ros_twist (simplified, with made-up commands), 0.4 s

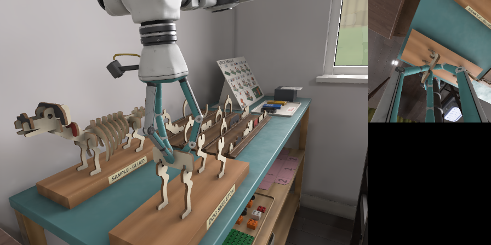R 520 35 147, -4 -1 -100, -51 -86 3, 7, tips 0 -6 199, 10 7 199, -9 7 199. Base. Camera 471 459 342, 6 -95 -29, -100 -4 -5

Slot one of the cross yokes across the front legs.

twist: {linear: {x: 0.000, y: 0.000, z: -0.033}, angular: {x: 0.00, y: 0.00, z: 0.00}}
gripper: {position: 0.005}
thumb: {thumb_x: 0.000, thumb_y: 0.000, thumb_z: 0.000}
index: {index_x: 0.000, index_y: 0.000, index_z: 0.000}
middle: {middle_x: 0.000, middle_y: 0.000, middle_z: 0.000}
cmd_vel: {linear: {x: 0.000, y: 0.000}, angular: {z: 0.000}}
